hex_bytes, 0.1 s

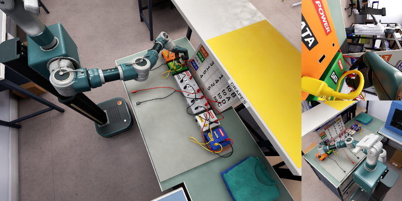R 188 830 614, 28 65 -70, 94 -3 35, 9, tips 15 30 124, 15 64 126, 7 44 71, -10 40 65, -22 39 59. Base. Camera 1723, -5 92 38, 100 5 0

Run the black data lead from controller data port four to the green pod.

7F97FD796800800800E0F80080080080080D7F37F4804807800800800800800800800800800
